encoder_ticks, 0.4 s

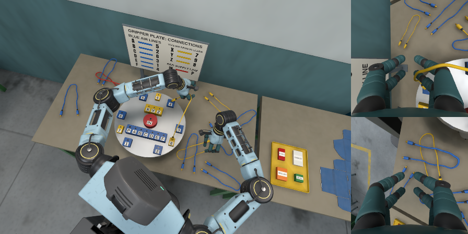R joints 86 27 -88 82 102 -104 21, 448 -114 965, -36 -6 -93, 75 58 -33, 17, tips 19 -17 131, 19 16 131, -19 16 131, -19 -17 131. L joints 73 37 -62 88 67 -72 59, 632 126 1031, 48 -30 -82, -87 -30 -40, 17, tips 18 17 131, 19 -16 131, -19 -16 131, -19 17 131. Torso joints 704. Base. Camera 84 -74 1939, 38 18 -91, 56 -82 7
3025,2351,1048,2981,3203,860,2286,17,19,-17,131,19,16,131,-19,16,131,-19,-17,131,2876,2474,1339,3053,2812,1228,2722,17,18,17,131,19,-16,131,-19,-16,131,-19,17,131,704,0,0,2048

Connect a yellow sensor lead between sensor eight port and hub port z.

3024,2351,1048,2981,3203,860,2285,18,19,-18,131,19,16,131,-19,16,131,-19,-18,131,2877,2472,1339,3050,2814,1226,2722,17,19,16,130,19,-17,131,-19,-17,131,-19,17,131,705,0,0,2048
